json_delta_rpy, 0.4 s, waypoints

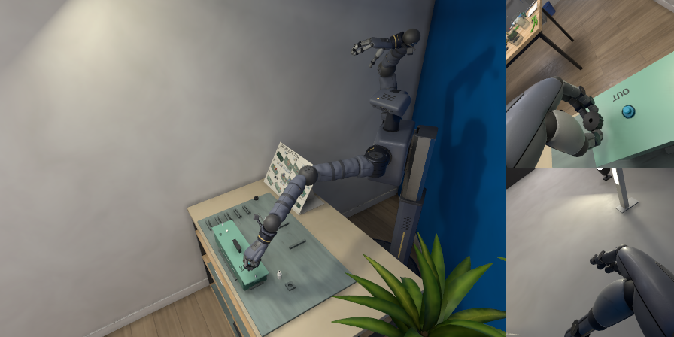R 222 8 825, 68 7 -73, 59 54 60, 96, tips 15 -12 123, 21 106 124, 4 106 125, -13 107 122, -28 104 102. L 415 828 141, 0 -1 -100, -45 -89 1, 23, tips 15 -29 124, 24 -67 125, 6 -66 125, -10 -43 56, -22 -41 51. Base. Camera -142 1558 1219, 48 -70 -53, -85 -52 -10

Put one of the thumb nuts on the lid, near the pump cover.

{"right": {"position": {"x": -0.1, "y": 0.0, "z": 0.0}}, "left": {"position": {"x": -16.1, "y": 20.9, "z": 2.2}, "rotation": {"roll": 0.3, "pitch": -0.2, "yaw": 5.1}, "grip": 0.08, "thumb": {"thumb_x": 1.3, "thumb_y": -14.9, "thumb_z": -3.9}, "index": {"index_x": -1.2, "index_y": 8.7, "index_z": -2.6}, "middle": {"middle_x": -0.2, "middle_y": 6.7, "middle_z": -2.5}, "ring": {"ring_x": -0.2, "ring_y": -0.3, "ring_z": -0.3}, "little": {"little_x": 0.4, "little_y": 0.1, "little_z": 0.0}}, "base": {"forward": -0.1, "left": 0.0, "turn_left": 0.0}}
